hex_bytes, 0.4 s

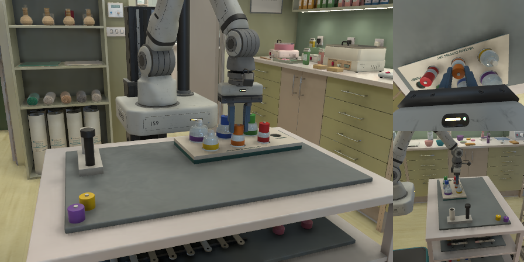R 117 267 926, 0 100 0, -99 0 -17, 28. Base. Camera 351, 0 29 96, 100 -1 0

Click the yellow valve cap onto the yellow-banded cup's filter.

8047FF7F28008008009DC800800800
